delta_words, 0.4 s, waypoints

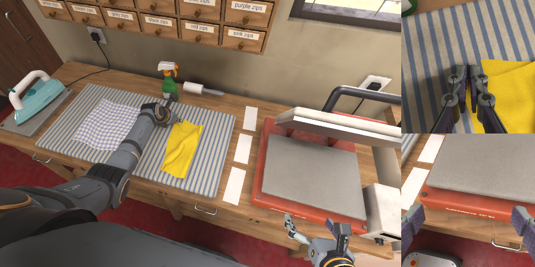R 305 620 122, 5 61 79, 99 4 -10, 106. L -110 742 582, 28 82 50, 87 0 -49, 3. Camera 1589, 0 83 56, 100 0 0

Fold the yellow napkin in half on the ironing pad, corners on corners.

R right 0 tipaway 0 L right 7 near 1 tipaway 0 close 3
